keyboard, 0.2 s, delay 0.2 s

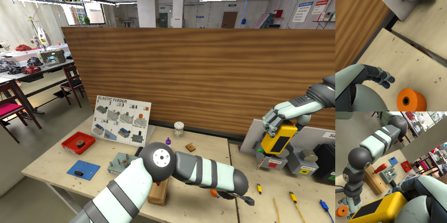R 317 268 280, 0 100 0, -99 0 13, 35, tips 14 10 105, 19 57 105, 4 58 104, -9 58 102. L 222 611 302, -1 100 -1, -26 -1 -96, 64, tips 13 -1 105, 20 -78 105, 5 -78 105, -8 -34 55. Base. Camera 672, 0 56 83, 100 0 0

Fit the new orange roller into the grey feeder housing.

R> x15 L> f2
